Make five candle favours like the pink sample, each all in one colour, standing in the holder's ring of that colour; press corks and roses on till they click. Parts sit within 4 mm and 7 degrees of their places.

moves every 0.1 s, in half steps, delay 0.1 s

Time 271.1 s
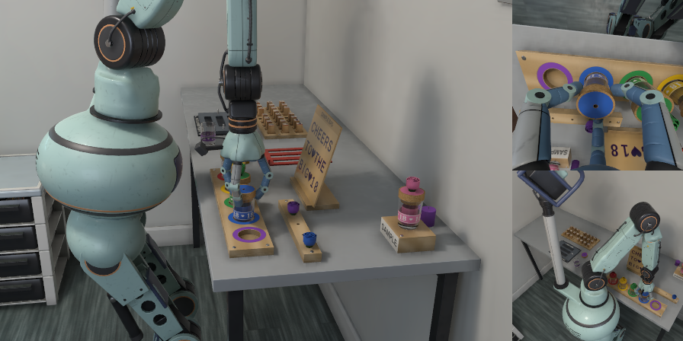C522 R494633543500600500527500596047t500466646i524516645m473517646e485484556

Rt500494501i511504502
Rt500497501i508502502
R500498500t500499500i504501501
R500486500
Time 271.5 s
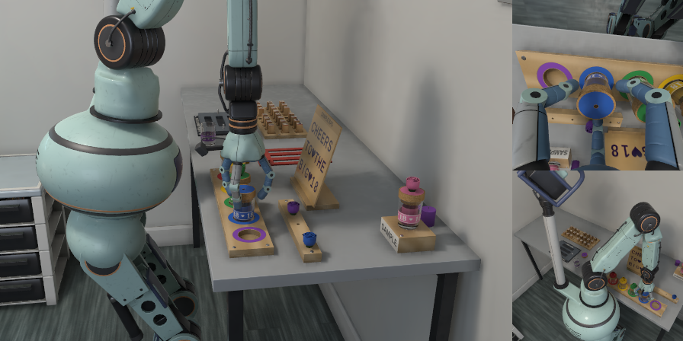C522 R494633543500600500527500596063t500460647i534520646m466520646e485485556

R500472500t500499500
R501456498
R505444494t500505500i495497500m505497500
R524454475t500502500i497498500m503498500
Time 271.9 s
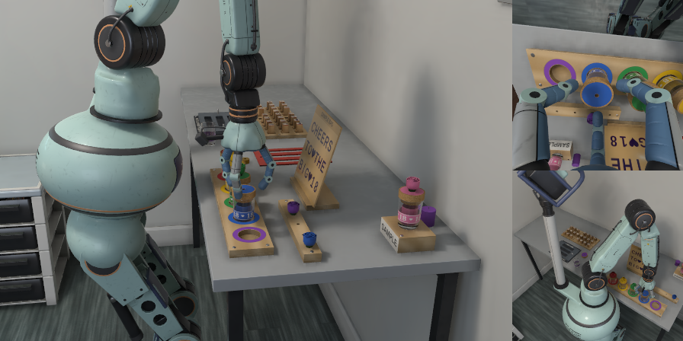C522 R495625543500600500527500596064t500459646i534520647m465520646e480480559

R545472454500502500500t500512497i485492496m514491496
R563494437500506500500t500505500i496498500m504498500
R570508427499506502500i497498501m503498501
R573514427499506502500t500501502i501500502m500500502
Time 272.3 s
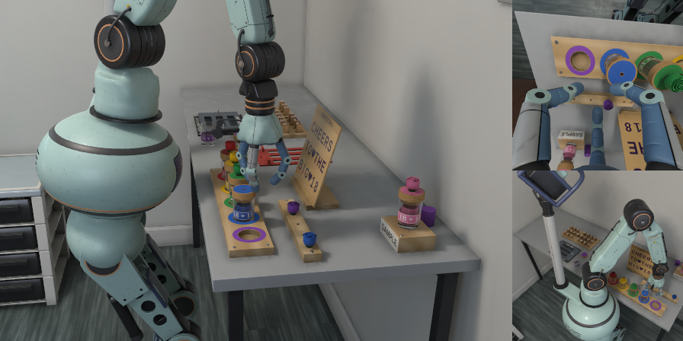C522 R505621532500600500530500596045t500468645i525515645m474515645e477478559

R573514427500508500500t500505499i493496498m506496499
R569516429t500515495i480489491m519489492
R566520432498504499500t500504499i495497499m504498499
R555526447498504499500t500497502i506503503m495503502
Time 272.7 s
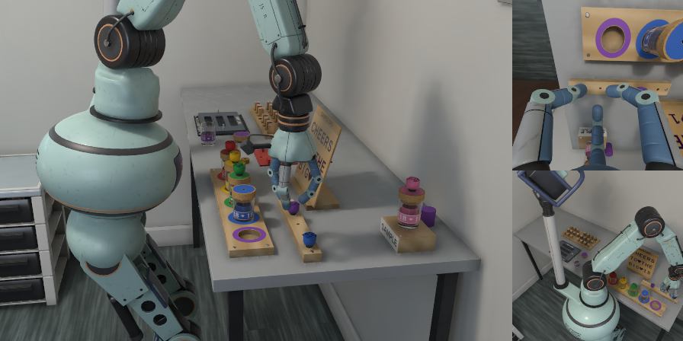C522 R520624516499600500533500594024t500477644i515509642m483510643e485487550

R538530463i512507505
R520526480500502497500
R506518492
R501508498
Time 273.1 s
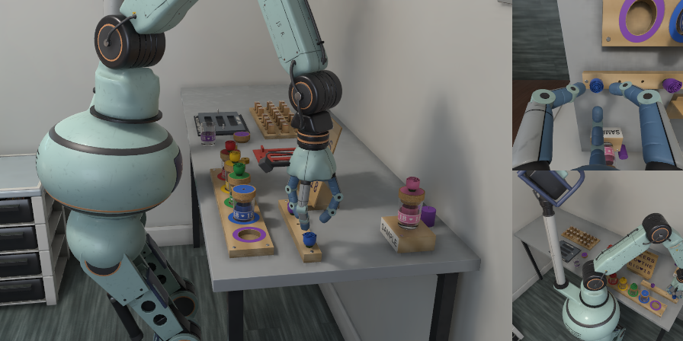C522 R528630509500600500536500593042t500471647i525514647m475514646e491496544

hold
hold
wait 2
R500508500
R500516500
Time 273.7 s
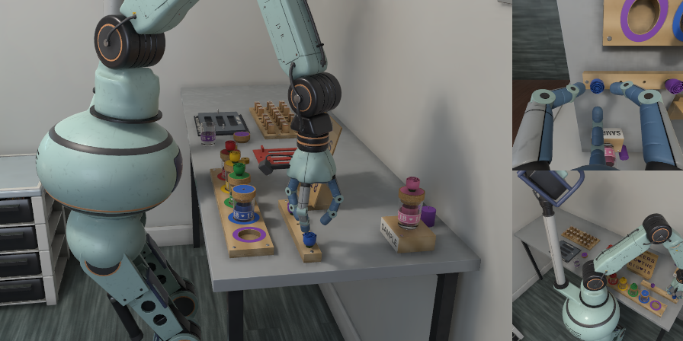C522 R528631509500600500536500593043t500471647i526515647m475515646e491496543

R501528498
R501536498
R500534500
R499526502t500506500i496497500m504498500
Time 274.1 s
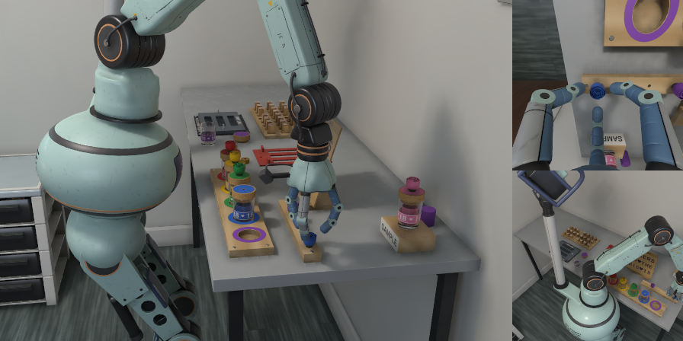C522 R528636509500600500536500593043t500471647i526515647m475515646e494500542

R500516500
R500510500t500506500i495497500m504498500
Rt500506500i495498500m504498500
Rt500506500i495498500m504498500
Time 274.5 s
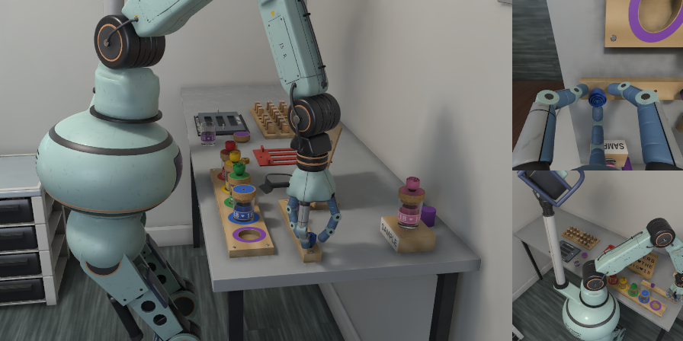C522 R528640509500600500536500593034t500476647i522512647m478513646e495503540

R500500500t500506500i495497500m504498500
Rt500506500i495497500m504497500
Rt500501500i498498500m500499500
Rt500510495i488493494m512493494
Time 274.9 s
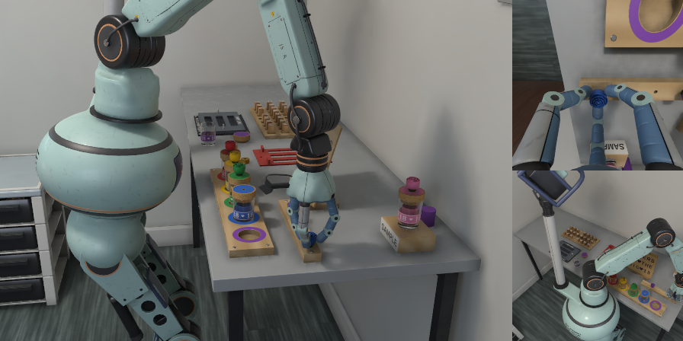C522 R528640509500600500536500593024t500482648i517510647m481511647e495503540

Rt500520488i476486484m524486485
Rt500521488i475486483m525485484
R500498500t500518490i478487485m523487486
R498486503i478487486m523486486
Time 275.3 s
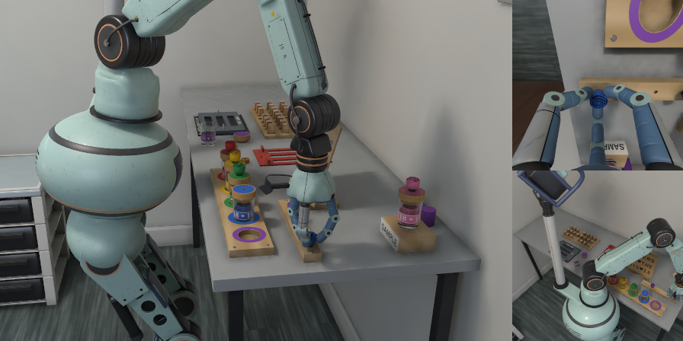C522 R528641509500600500536500593021t500484646i516510646m482511646e495503540

R494470508
R479452522
R461440538
R446440555
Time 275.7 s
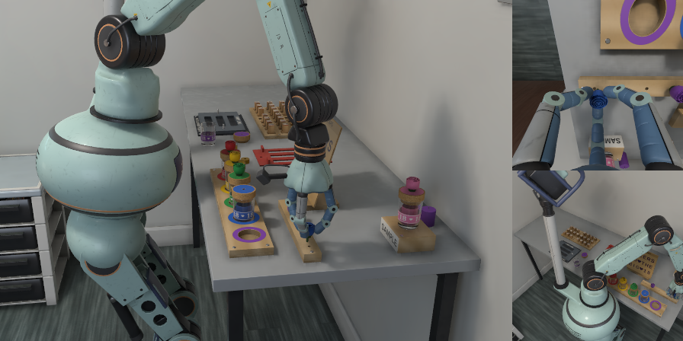C522 R526634511500600500536500593021t500484646i515509646m482510646e492497543

R436446565t500520489i475485483m526485483
R430450570500500503500t500523487i473484480m529483480
R429452571t500525485i470483478m531482477
R429454571
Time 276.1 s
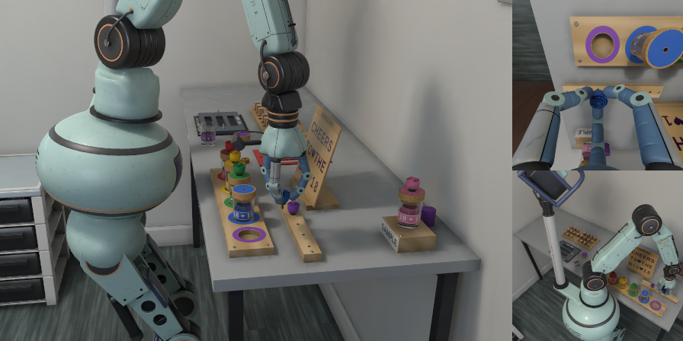C522 R512622524500600499536500593021t500484646i515509646m482511646e482483554

R431460568
R441482558
R455506546
R475518526
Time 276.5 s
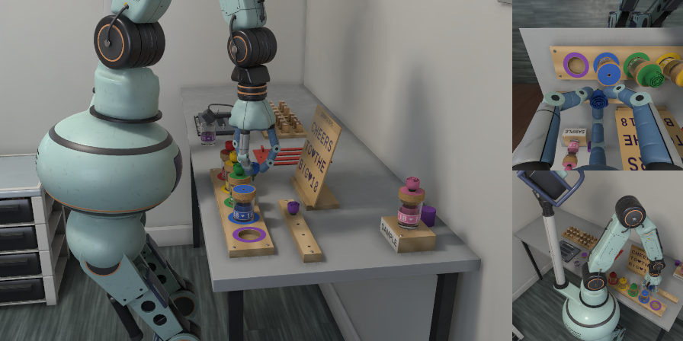C522 R496615540500600499536501593020t500484646i515509646m482511646e470473565

R491516508
R497510500
hold
hold
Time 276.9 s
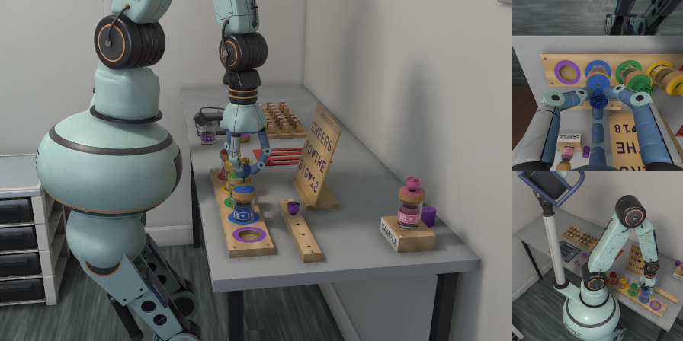C522 R494617542500600500536500593020t500484646i515509646m482511646e471474564

hold
hold
R499510502
R499518502
R500522500
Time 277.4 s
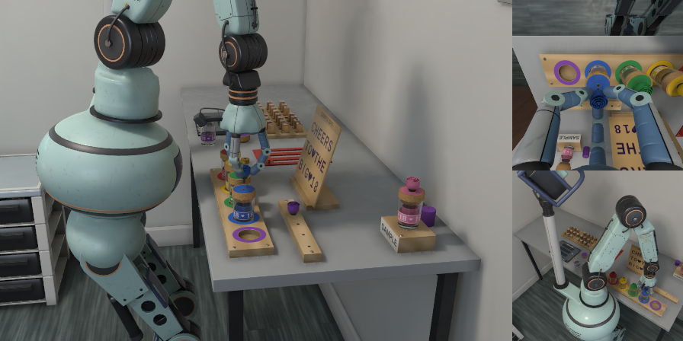C522 R494618542499600500536500593020t500484646i515509646m482511646e472474564

R502522501
R500518500
R500510500
R500504500
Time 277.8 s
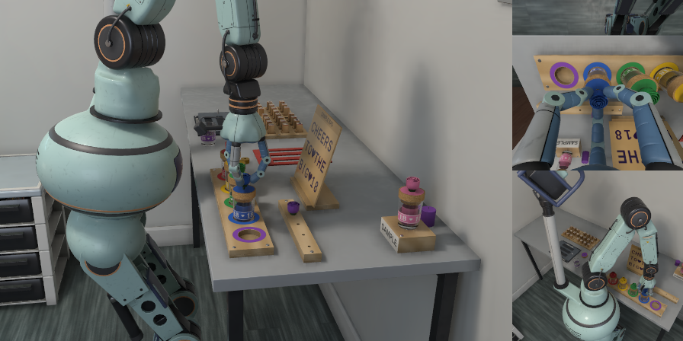C522 R494623542499600500535500593020t500484646i515509646m482511646e476477561

hold
hold
R500508500
R500514500
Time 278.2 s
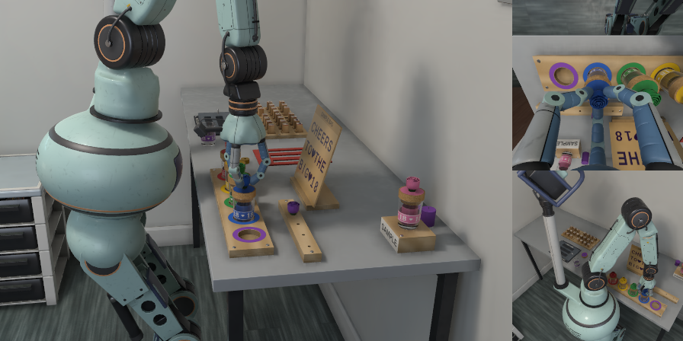C522 R494623542499600500536500593020t500484646i515509646m482511646e477478561

R500516500
R500518500
R502520501
R502522501m530482479
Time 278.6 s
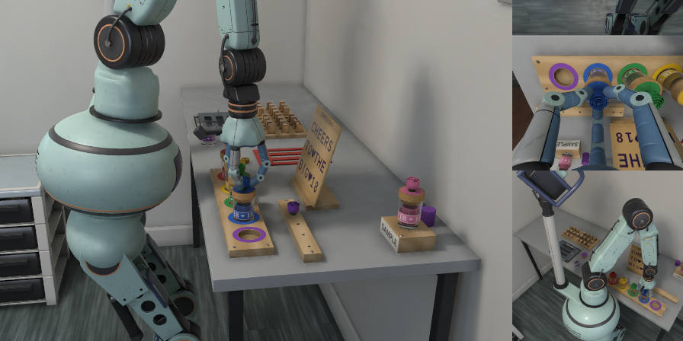C522 R494625542500600500536500593020t500484646i515509645m483510645e478478560

hold
R502518501
R503510502
R502502501
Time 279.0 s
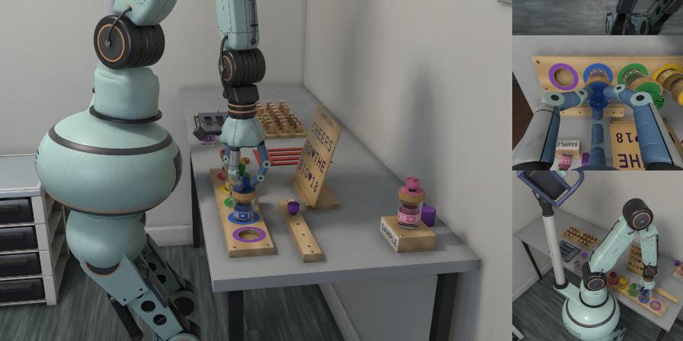C522 R494625542500600499536500593020t500485645i515509645m482510645e478478560

R502494501
R500488503
R499488502
R500494500
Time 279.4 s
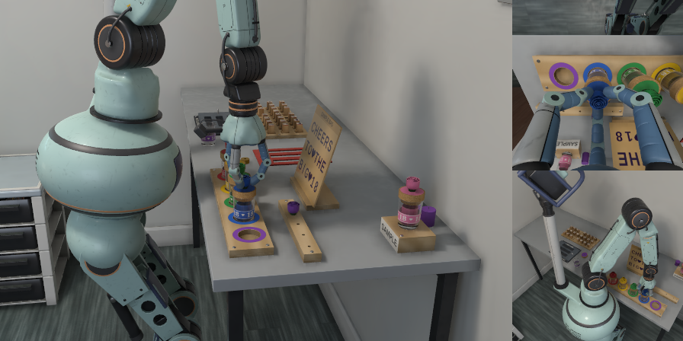C522 R494623542499600500536500593020t500484646i515509645m482510645e477477561

R501498498
hold
hold
hold
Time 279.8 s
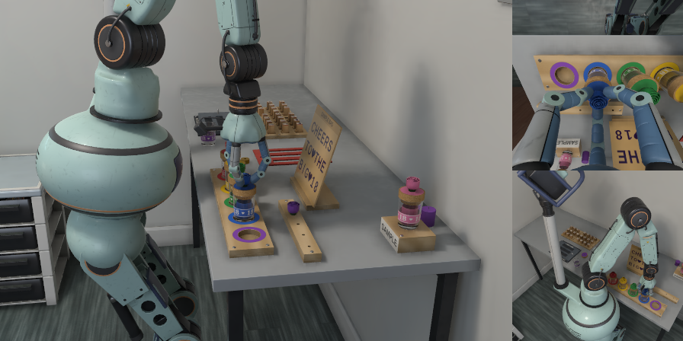C522 R494622542499600500536500593020t500484646i515509645m482510645e476477562

hold
R500504500
R500508500
R500508500
R500506500t500519490i477486485m524486486
Rt500507497i492495496m509495496
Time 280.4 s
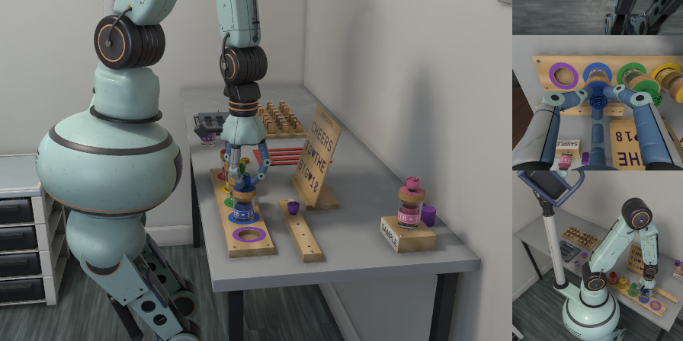C522 R494624542499600500536500593020t500484646i515509645m482510645e477478561

Rt500499500i501500500m499500500
Rt500497500i502502500m498501500
Rt500497500i502502500m497502500
Ri502501500
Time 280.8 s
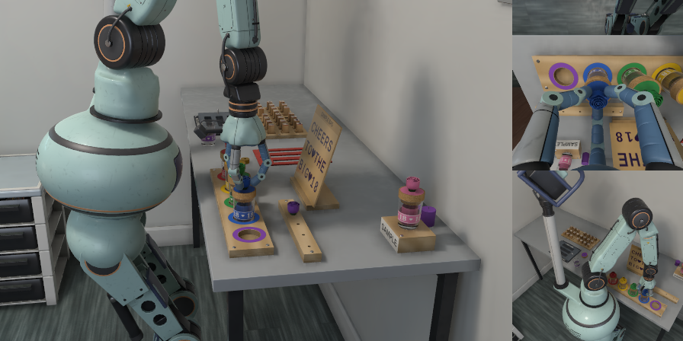C522 R494624542500600500536500593026t500481646i517511646m480511646e477478561

R500500500
Rm502499500
hold
hold
R500486500t500492500i505503500m496502500
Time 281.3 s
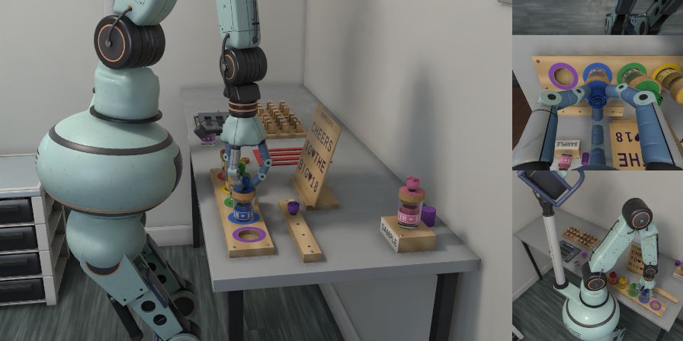C522 R494624542499600500536500593028t500480646i519511646m480512646e477478561

R500470503
R505454514t500481500i515508501m485508501
R510444530t500484500i514508501m486508501
R520456560
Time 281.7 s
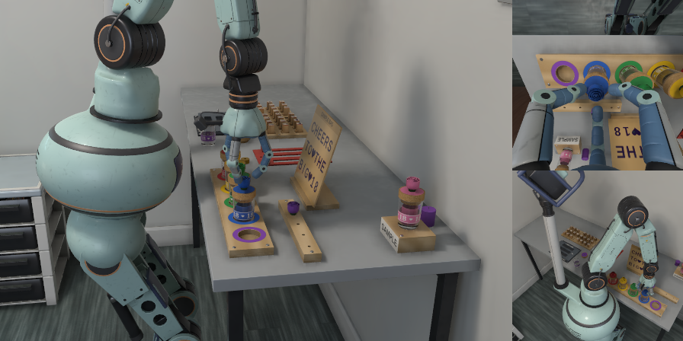C522 R494618544500600500536500593042t500470646i525515646m475514646e472474565

R527480588i506503500
R528496602
R526502605
R522504607
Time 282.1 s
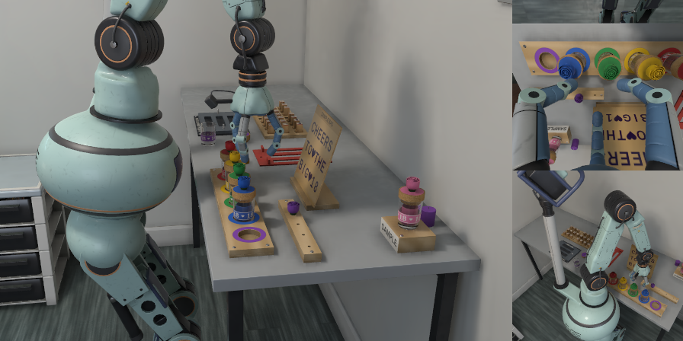C522 R499612560499600499536501593067t500458646i536521647m464520647e467470576

R516506608
R511506611
R507506610
R501506611
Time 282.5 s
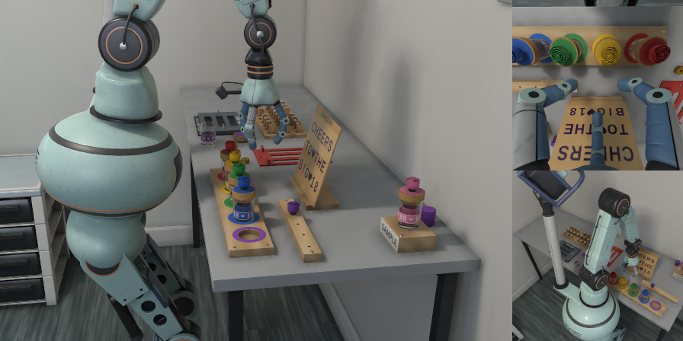C522 R503613583499600499536502593067t500458646i536521647m464521647e469471585

R496508612
R488508612
R484506608
R478506609
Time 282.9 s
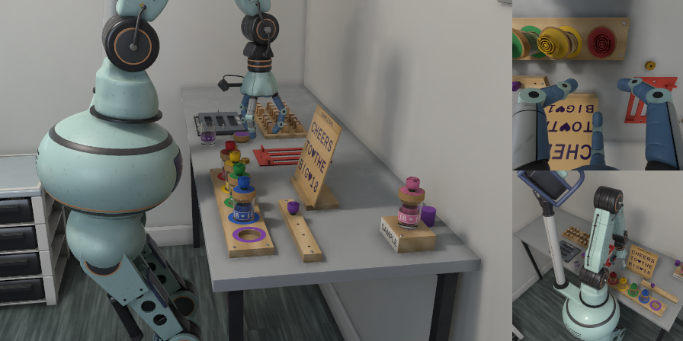C522 R502614607500600498536502593067t500458646i536521647m464521647e470472594

R474508608
R468508606503500500500
R462506604
R454506603
